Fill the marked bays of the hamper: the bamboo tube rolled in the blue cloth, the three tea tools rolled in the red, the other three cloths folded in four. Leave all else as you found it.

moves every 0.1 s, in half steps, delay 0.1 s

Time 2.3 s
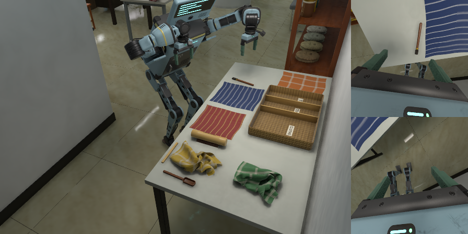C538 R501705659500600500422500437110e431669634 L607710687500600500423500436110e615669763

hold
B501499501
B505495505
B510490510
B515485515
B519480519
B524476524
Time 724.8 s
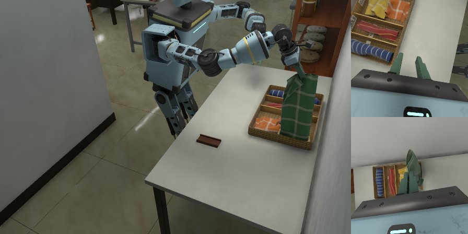C538 R629665522552585491465511407002e531648535 L610709642489581442408514536034e604659751

R510514520
R512516525496502501500
R514514525
R515512528497502503500
R515510528
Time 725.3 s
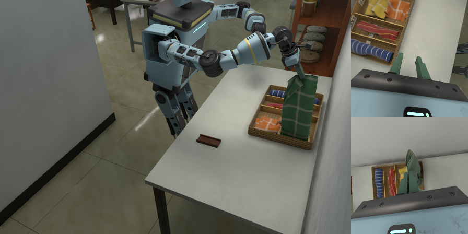C538 R632669527551586488464509407002e533649538 L610709642489581442408514536034e604659751

R517510532496502501500
R517512532
R517516534498502501500e514498514
R517518534498504501500
R517518534496502501500
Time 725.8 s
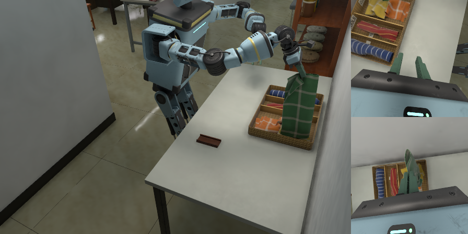C538 R637673536549586485462506408002e537650542 L610709642489581442408514536034e604659751

R518522536496502501500
R518526536
R519528538499502503500
R517530534497502503500
R518532536496502501500
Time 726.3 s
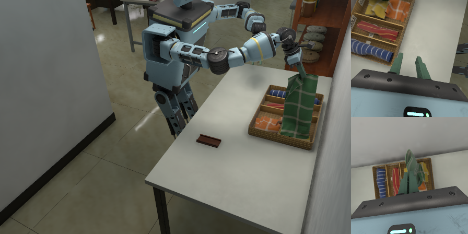C538 R642679546547586483460503408002e543652549 L610709642489581442408514536034e604659751

R517534534
R517534532498502501500
R516536530496502501500
R515538528496502501500
R514538525498502501500
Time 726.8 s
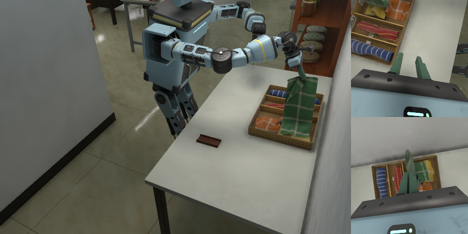C538 R646689555546586479459500409002e547656556 L610709642489581442408514536034e604659751

R511536524498502501500
R511536522498502501500
R511536522498502501500
R512536519
R512534519
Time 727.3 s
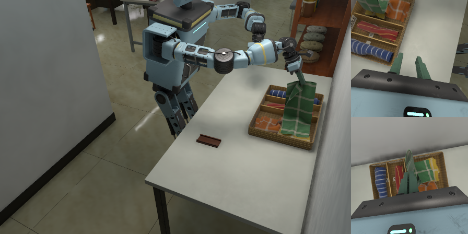C538 R649698561545586477457499410002e549660562 L610709642489581442408514536034e604659751

R508534516
R504534511
R502532506
R501532502
R499532496
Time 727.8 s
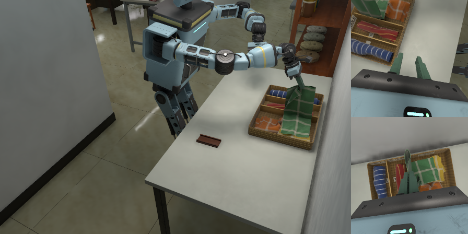C538 R651707564545586477457498410002e550664565 L610709642489581442408514536034e604659751

R498528494
R499516496
R499506498
hold
hold
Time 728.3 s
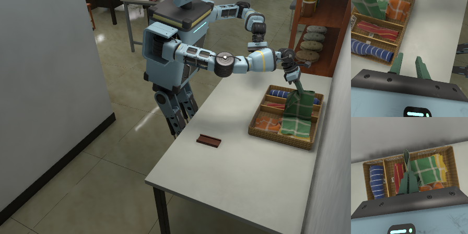C538 R651712563545586477457498410002e550666565 L610709642489581442408514536034e604659751

hold
hold
hold
hold
hold
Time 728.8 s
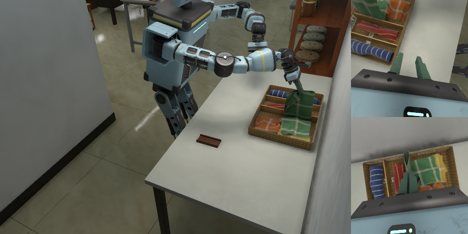C538 R651712563545586477457499410002e550666565 L610709642489581442408514536034e604659751

hold
R495504493509500496500e489502478
R490508487519500493500e477512457
R485512478522500491500
R485512478524500491500
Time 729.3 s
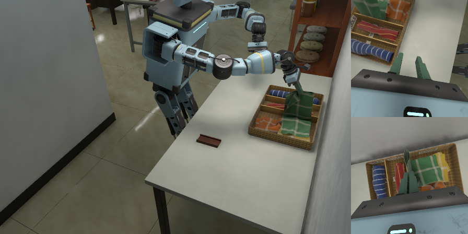C538 R649714561548586486457510410002e546668558 L610709642489581442408514536034e604659751

R485508478524500489500
R483512479522500489500
R479516478522500491500
R478516476524500491500
R478516476524500489500
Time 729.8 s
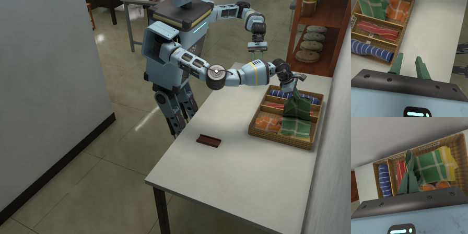C538 R644717555556583504459532415002e536676547 L610709642489581442408514536034e604659751

R478518476522502489500
R479518478522502489500
R479520478524500491500
R479522480524500491500
R482520481524500489500
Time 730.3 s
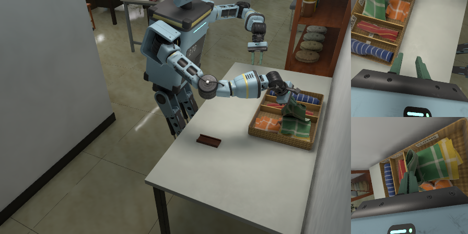C538 R638722549564575520462553424002e526684541 L610709642489581442408514536034e604659751

R485518482524500489500
R485516484522500489500
R486516486515500494500
R487516488507500497500
hold
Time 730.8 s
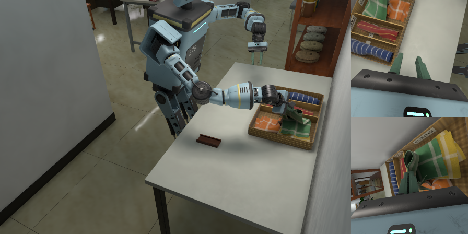C538 R634727544569566531466567434002e520690540 L610709642489581442408514536034e604659751

hold
R500500500
hold
hold
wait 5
R496508501
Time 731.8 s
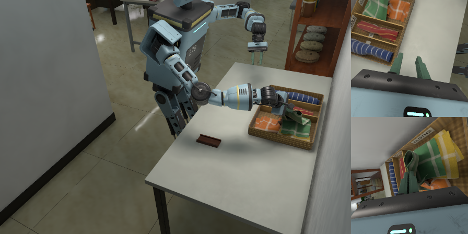C538 R633727544569566531466567434002e520690540 L610709642489581442408514536034e604659751

R493516503499500503500
R491522504497498503500
R491522504495498504500e494498496
R486526503498498505500
R487528505498498505500
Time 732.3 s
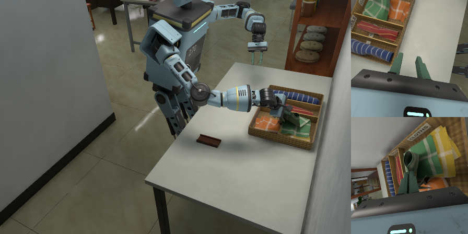C538 R631732545567568530465564432002e519691539 L610709642489581442408514536034e604659751

R488532507497498503500
R491532505497500503500
R494530502
R498526501498500501500
R500522500
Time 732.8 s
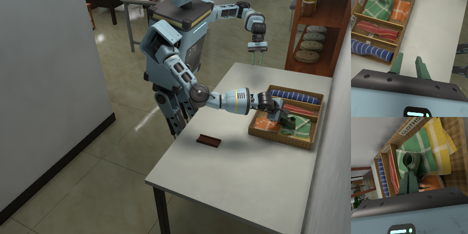C538 R629740546565571529464562430002e518694541 L610709642489581442408514536034e604659751

R502520499
R502512499
hold
hold
hold
R505502496
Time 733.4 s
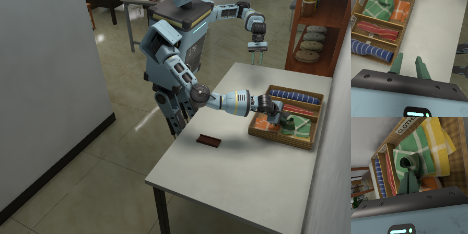C538 R629743546564571529464562430002e518694542 L610709642489581442408514536034e604659751

R510502492498500501500
R513502489
R515502488
R516502485498500501500
R516502485
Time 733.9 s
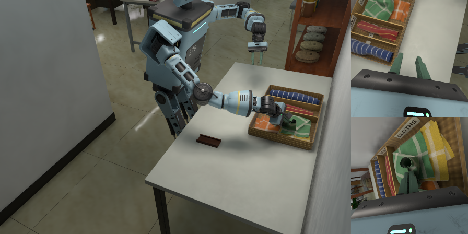C538 R632744543564571528464561429002e523692544 L610709642489581442408514536034e604659751

R517502483498500501500
R517500483498500501500
R517500483
R515502483498500501500
R514504482
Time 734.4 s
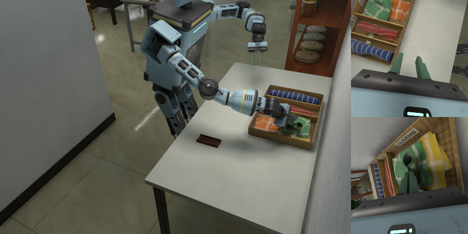C538 R637744539563572528464560428002e531688549 L610709642489581442408514536034e604659751

R513502484
R514500486498502501500
R510502487
hold
R500502500500500500500
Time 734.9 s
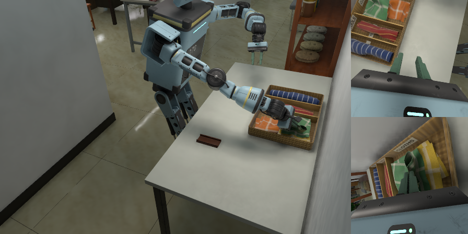C538 R639745536563573527463559428002e541679556 L610709642489581442408514536034e604659751

hold
hold
hold
R500504496496500501500
R497508493492502501500e487516490
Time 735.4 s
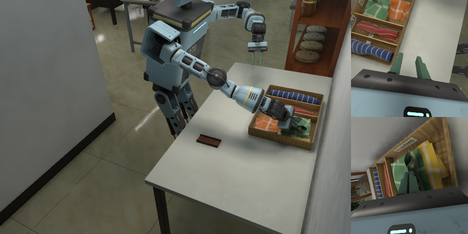C538 R639745535563573526463558428002e541679556 L610709642489581442408514536034e604659751

R497510493492502501500e476526482
R495514493492502501500e479522485
R498512494492502501500
R497508493492502501500
R495512493492502501500
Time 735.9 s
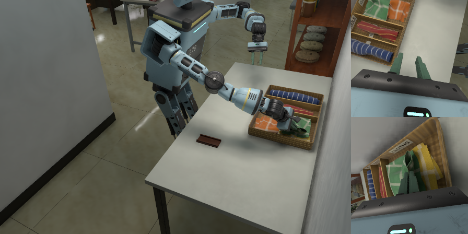C538 R638748533563576519461552424002e537684553 L610709642489581442408514536034e604659751

R495512493492502501500
hold
hold
hold
R500494500
R499488498498500501500
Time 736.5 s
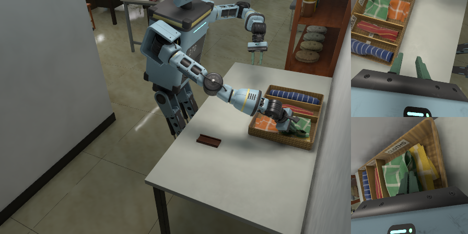C538 R638749533563576516460549423002e535685552 L610709642489581442408514536034e604659751

R499484496
R498484494
R496484491
R498484488499500498500
R497486482
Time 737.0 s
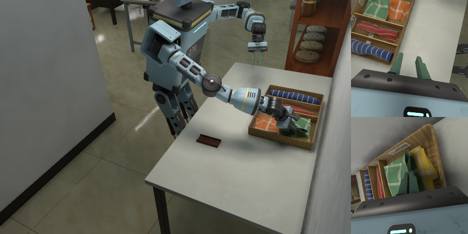C538 R637745531562577515460548422002e533685548 L610709642489581442408514536034e604659751

R496490478497500499500
R496500480
R499510486
R502516495
R503520501498502501500
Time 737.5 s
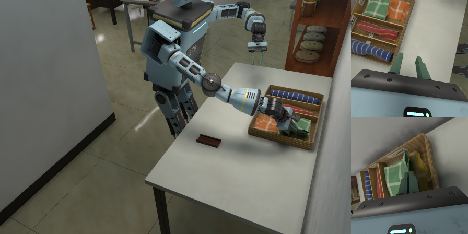C538 R636745526563576514460547421002e534683549 L610709642489581442408514536034e604659751

R503520507
R503518507
R504514509
R504510509
hold
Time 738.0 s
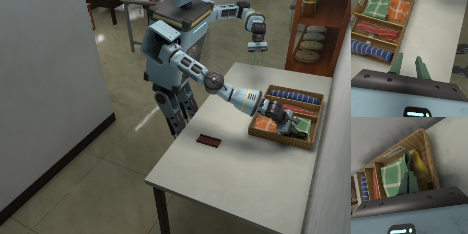C538 R637750528563577513459547422002e537683553 L610709642489581442408514536034e604659751

R501502502
hold
hold
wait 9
R500500500500500500510
R500500500500500500506
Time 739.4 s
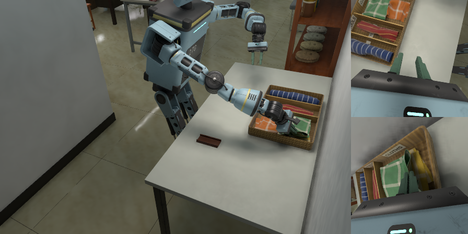C538 R637750529563577513459547422002e537683553 L610709642489581442408514536034e604659751

R499498498500500500510
hold
hold
R500500500
R500500500500500500506
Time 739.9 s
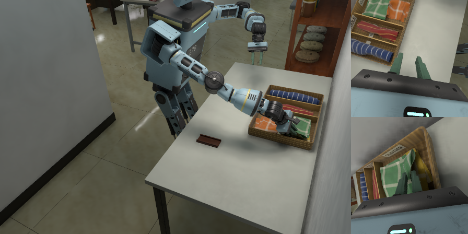C538 R637750529563577513459547421012e537683553 L610709642489581442408514536034e604659751

R499498498
R499496498
R490486495
R479474495
R463462493
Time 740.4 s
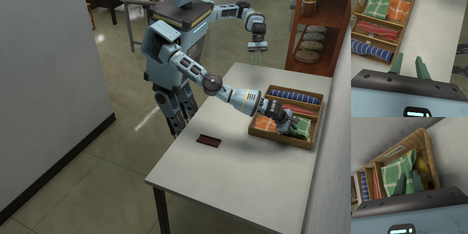C538 R635747528563577513459547421018e531686547 L610709642489581442408514536034e604659751

R455452496502498499505
R455454494
R463462493503498501506e452494459
R459470488504498500500e456490464
R452468480504498500505e447492463
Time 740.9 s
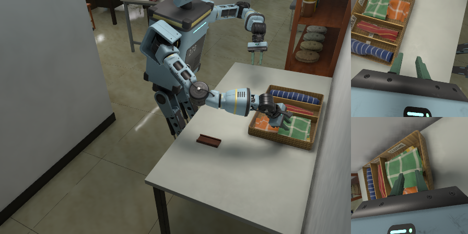C538 R624736525563576515460548422029e515687534 L610709642489581442408514536034e604659751

R442470473
R440480472504498500506
R449482473504498500500
R459488477
R475494486503500501500
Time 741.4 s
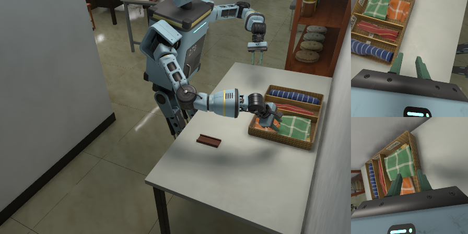C538 R610730518562576517461550423040e501686526 L610709642489581442408514536034e604659751

R489498494
hold
hold
R498502507490500497503
R497506514478500493505
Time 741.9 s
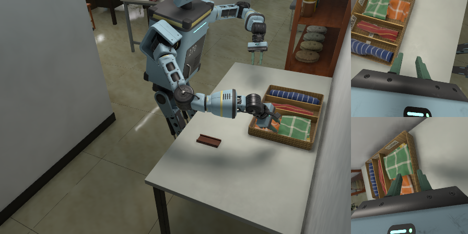C538 R609730518563576516461548422041e499686526 L610709642489581442408514536034e604659751

R496508519474500493500
R495508521476498492503
R496510523476498492500
R495514526476500492503
R496516529476500492500
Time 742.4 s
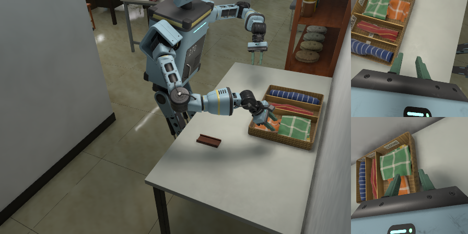C538 R608732524568573499464532412051e494688525 L610709642489581442408514536034e604659751

R497516531476500492503
R498518529476498492500
R499518526476498492503
R500518522476500492500
R501516519476500492503
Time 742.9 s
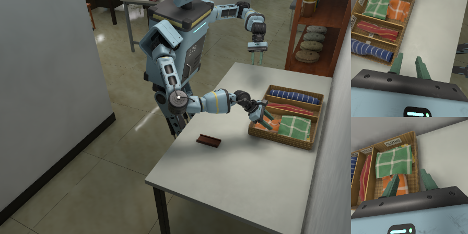C538 R607736531573566483467513407057e491694528 L610709642489581442408514536034e604659751

R502514516476500492500
R502512512476500492500
R500508506485500495500
hold
hold
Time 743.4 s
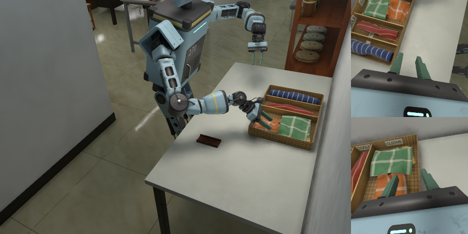C538 R607739534576559474467500406060e491699532 L610709642489581442408514536034e604659751

R500500500500500500500
hold
R498498501
R489484500503502503500
R480466499507502506500
R472454500509502507500e485466473
R463454499509504507500
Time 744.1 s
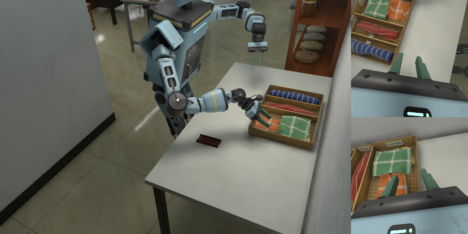C538 R604732534574562475466503406060e489695528 L610709642489581442408514536034e604659751

R455454496509504507500
R448452494509502507500
R438448494509502507500
R431448493509504507500
R424450491507504508500
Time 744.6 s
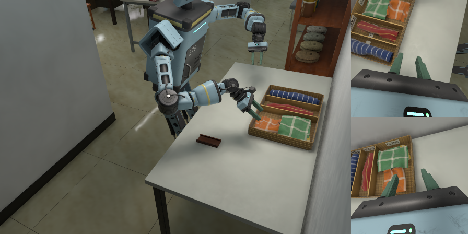C538 R589719533569569478462508408060e478686521 L610709642489581442408514536034e604659751

R421452490507502508500
R418454489509502507500
R420460488509504507500
R425464488509504507500
R431468488509504507500
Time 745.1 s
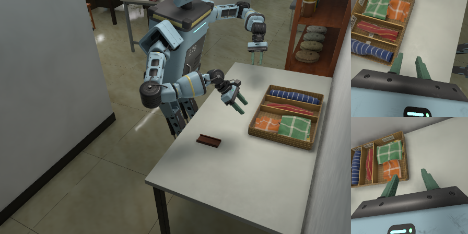C538 R568707530564575481459513410060e459670517 L610709642489581442408514536034e604659751

R437472488510504509500
R444478489510502509500
R450480492509502507500
R457482493508504505500
R475490497
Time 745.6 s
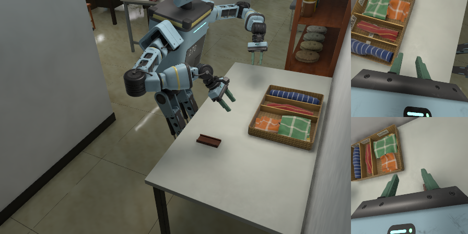C538 R553701528558580486455517412060e446655518 L610709642489581442408514536034e604659751

hold
R500500500
hold
hold
hold
